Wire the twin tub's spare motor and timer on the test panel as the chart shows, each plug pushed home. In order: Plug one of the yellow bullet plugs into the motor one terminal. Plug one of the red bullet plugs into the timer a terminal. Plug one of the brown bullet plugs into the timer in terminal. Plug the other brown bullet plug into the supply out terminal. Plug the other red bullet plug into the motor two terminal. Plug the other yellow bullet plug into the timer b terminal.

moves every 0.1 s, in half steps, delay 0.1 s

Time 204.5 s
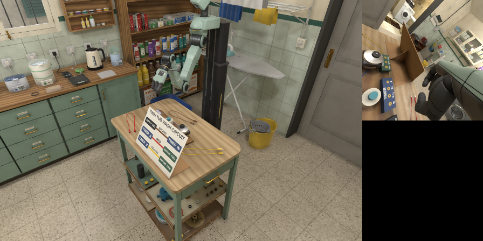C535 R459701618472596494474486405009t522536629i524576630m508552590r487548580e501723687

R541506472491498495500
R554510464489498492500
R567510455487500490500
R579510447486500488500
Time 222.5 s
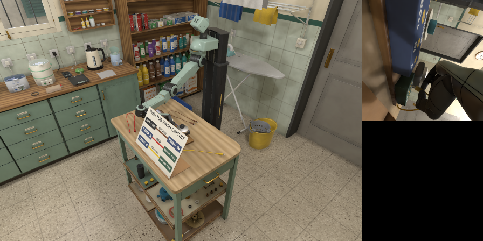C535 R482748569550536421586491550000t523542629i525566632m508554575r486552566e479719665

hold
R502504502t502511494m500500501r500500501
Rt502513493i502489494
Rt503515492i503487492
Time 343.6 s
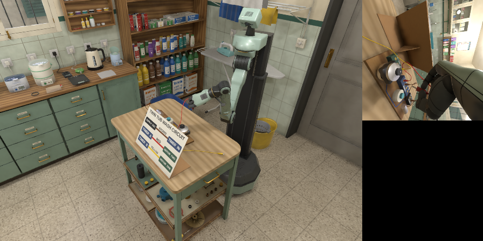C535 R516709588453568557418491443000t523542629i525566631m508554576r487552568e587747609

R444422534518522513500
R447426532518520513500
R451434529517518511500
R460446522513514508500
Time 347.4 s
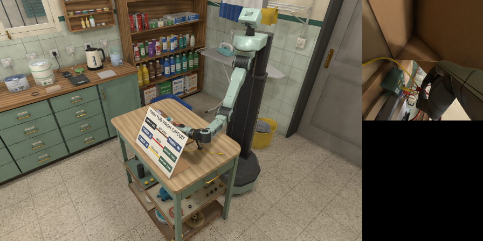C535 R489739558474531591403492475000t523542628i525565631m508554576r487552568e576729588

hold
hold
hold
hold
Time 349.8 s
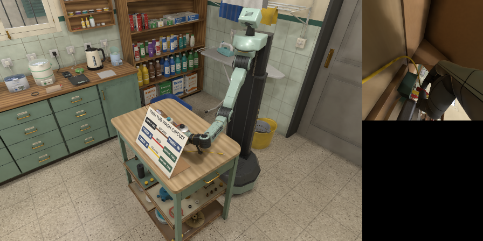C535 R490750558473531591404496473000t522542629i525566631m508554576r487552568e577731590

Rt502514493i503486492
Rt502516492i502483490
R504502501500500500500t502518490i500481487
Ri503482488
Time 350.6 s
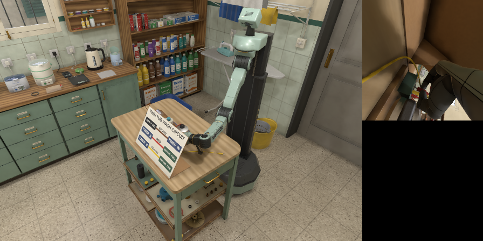C535 R490750558473531591404495473000t521543629i524566632m508554575r487552567e577731590

R498510498i503486492m500500501
R500514500t503515492i503484490r500500501
R500516500t504518491i503482488
R502514500t504520489i504480486
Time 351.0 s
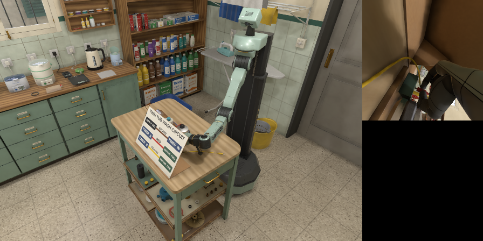C535 R489752558473531591404495473000t521543629i525566632m508554576r487552567e577730590

R502518500t505522487i504478484
R500520500t506524485i506476482
R500522500i506475482
hold
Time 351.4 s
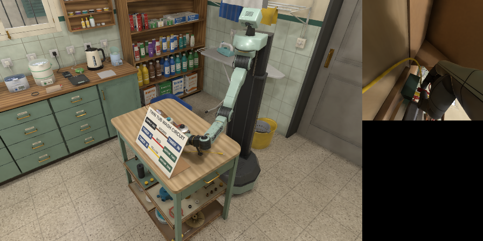C535 R490753558473532591404495473000t519544629i524566632m508554576r487552568e577730589

hold
hold
R500508500
R500504500
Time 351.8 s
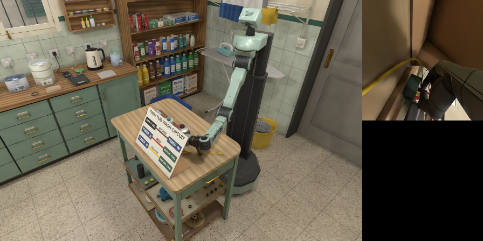C535 R489754558473532591404495473000t519543629i524566633m508554576r487552568e577730589

R500500500
R498498500
R498496500
Rt505523487i505477484
R500498500t506525485i506475482
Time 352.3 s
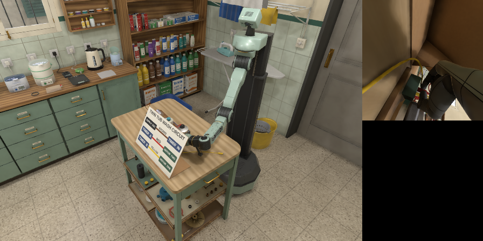C535 R489753558473531591404496473000t520543629i525565633m508554576r487552568e577730589

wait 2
Rt504519489i504482486m500499503r500499502
Rt503507496i501496494m500498509r500499506
Rt502498499i499506497m499500509r500497510
Rt502497499i499507498m499500507r500497508
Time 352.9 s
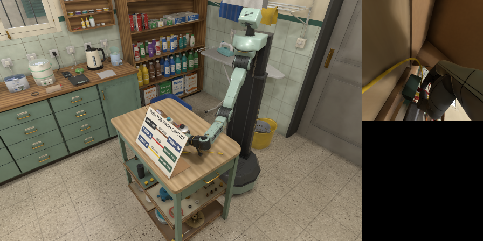C535 R489753558473531591404496473000t520543629i525566632m508553580r487551570e577730589

Rt501496500i499507500r500499506
Ri500503501m500500503r500500503
Rt500499500
Ri500499500m500500502
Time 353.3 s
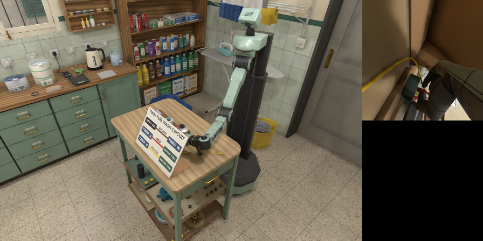C535 R489753558473531591404495473005t522539628i524573631m508553587r487549579e577730589

Rt500501500m500500502
hold
Rm500500501
hold
R500498498
R503496492
R506492487
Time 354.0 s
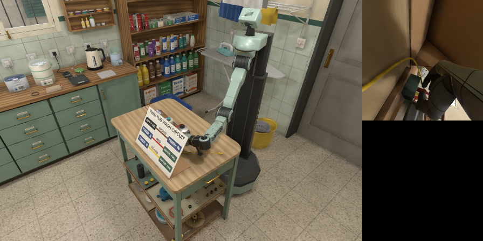C535 R489753558473531591404495473004t522540628i524573631m508553589r487549580e577730589

R509492483498498500500
R517492480492494499500
R526492478486490496500
R535496481481486493500
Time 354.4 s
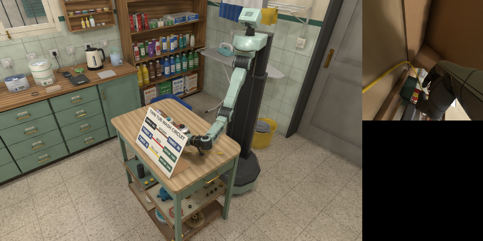C535 R491751554471534590404495471004t522540628i524573631m508553589r487549580e578730588

R543498484475484492500
R546502489473480490500
R546504493473476488500
R547506495474474486500
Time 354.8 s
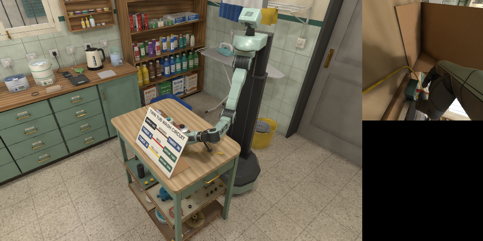C535 R500752549463551577409495460004t522540628i524573631m508553589r487549580e585738595

R551506496474472484500
R551506497474470482500
R557504498475466480500
R563502497473460478500
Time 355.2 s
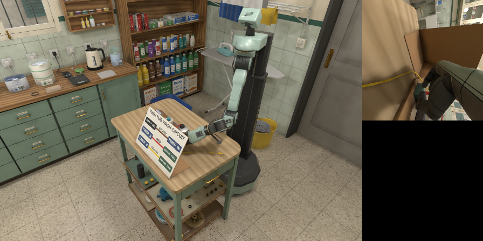C535 R511754547455570555419494441004t522540628i524573631m508553589r487549580e592748607

R565502496474458474500
R565502498478456472500
R561502495478458468500
R559502495479462465500
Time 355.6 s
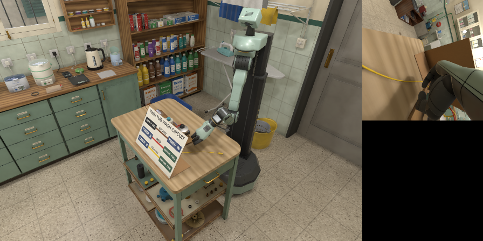C535 R526755544456586525442493419004t522540628i524573631m508553589r487549580e597754620

R555502494482468461500
R553504494482472455500
R550504491483478449500
R548506491484482447500
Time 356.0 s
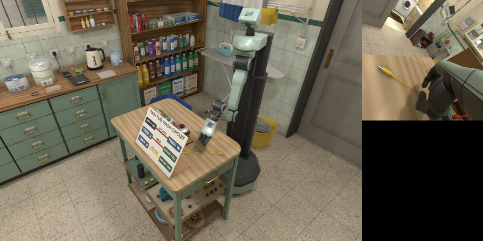C535 R540755542478598501463493407004t522540628i524573631m508553589r487549580e595756626

R544508492486484447500
R539508494489486450500
R531504493492490458500
R525504494495492467500
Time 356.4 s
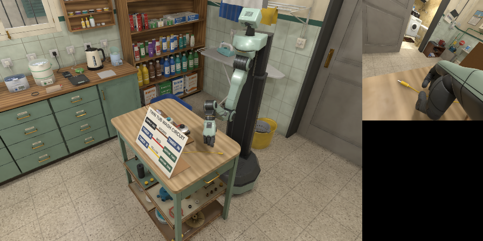C535 R552757539516598489473494404004t522540628i524573631m508553589r487549580e591755627

R517506496496494475500
R510504498497496481500
R506502499
hold
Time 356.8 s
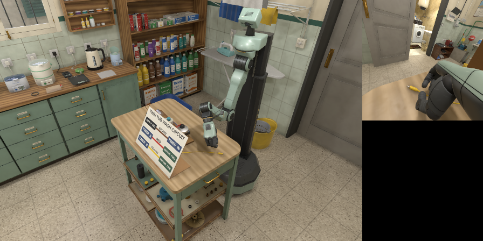C535 R558757538536592487477495403004t522540628i524573631m508553589r487549580e589755628

hold
R503506494t500499500i500501500
R508512487t500497500i499503500
R516522476
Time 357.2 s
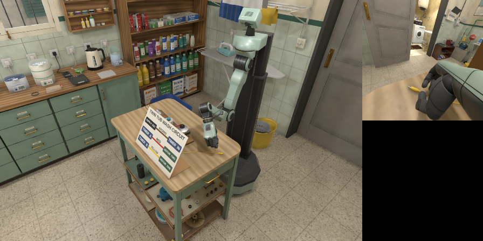C535 R558758537537592487477495403004t522540628i524573631m508553589r487549580e589755628

R519528468500500498500i500502500
R518530472t500499500i500501500
R513530478
R508528487
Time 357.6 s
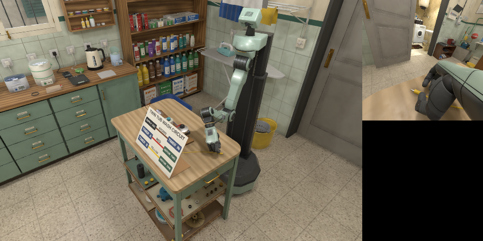C535 R562763531538592487477496403008t522537628i524576631m508553590r487549580e591755627

R505524495
R500520500
R500518500
R500514500
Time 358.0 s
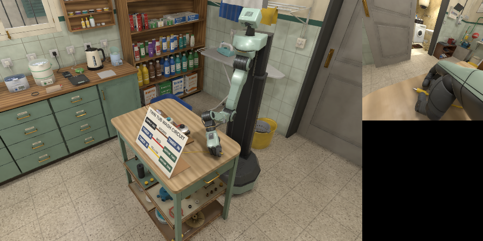C535 R563769530538592487477496403008t522537628i524576631m508553590r487549580e593756628

R500508500
R500508500
Rt499499502
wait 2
Rt499502501i500496500
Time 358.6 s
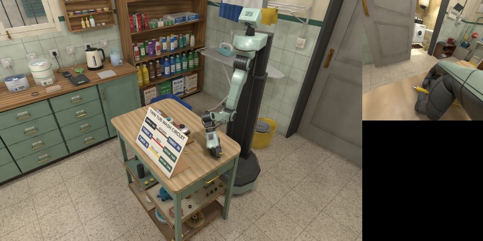C535 R563770530537592487477495403008t523537628i524576631m508553590r487549580e593756628

Rt499504501i500495500
Ri500495500
Ri501495500
Ri501495500
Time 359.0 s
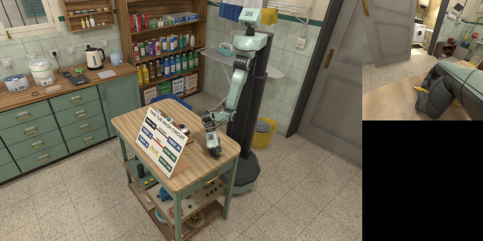C535 R563770530537592487477496403003t523540628i524571631m508553590r487549580e593756628

Rt499502501i501495500
Rt499499501i500499500
Rt500505497i501494496m500500498r500500498
Rt500512494i502488492m500500496r500500496
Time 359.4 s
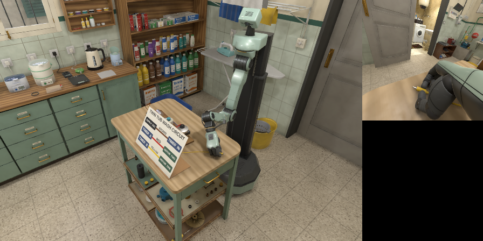C535 R563770530537592487477495403000t523541628i525568631m508553590r487549580e593756628

Rt501517491i503484489
Ri503485491m500500496r500500496
Rt501517492i503484491m500500496r500500497
Rm500500496r500500497
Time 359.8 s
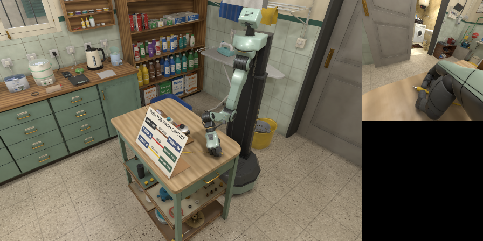C535 R563770530537592487477495403000t524542627i526566630m508553584r487549575e593756629

Rm500500496r500501497
Rm500500496r500501497
hold
Rm500500497r500501497
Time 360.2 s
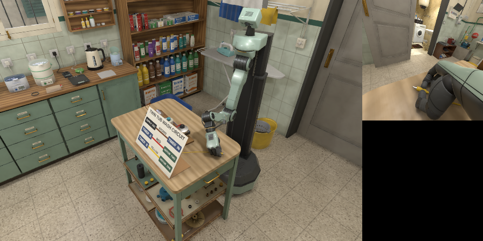C535 R563770530537592487477495403000t524542627i526566630m508553579r487550571e593756628

hold
R502504500m500501498r500501498
R502500500
R500494500
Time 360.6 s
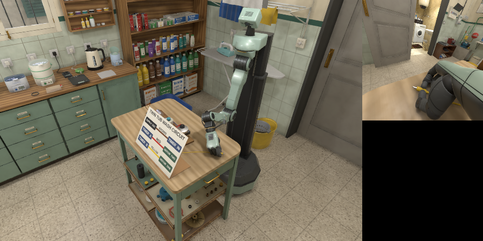C535 R563770530537592487477495403000t523542628i526566630m508554577r487551568e593756629

R500484500
R500476500t501513493i502487492m500500499r500501499
R500472500t501509496i501491495m500501498r500501498
R500474500t501507497i501493496
